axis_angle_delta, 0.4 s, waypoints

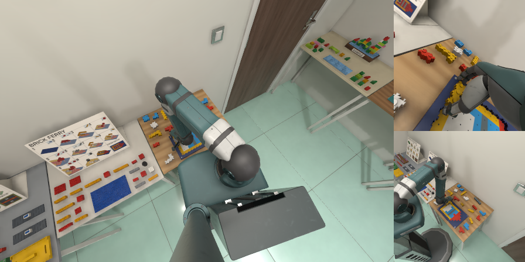R 402 207 30, -3 13 -99, 95 31 1, 74, tips 17 1 124, 22 90 126, 4 89 125. Base. Camera -2 157 994, 40 -11 -91, -27 -96 0

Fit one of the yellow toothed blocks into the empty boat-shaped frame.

position: 0.0 0.1 1.5; rotation: -0.09 0.94 0.32 0.7; gripper: 7.9; thumb: -0.1 -0.1 0.0; index: 0.0 0.2 0.0; middle: 0.1 0.7 0.0
base: 0.0 0.0 0.0
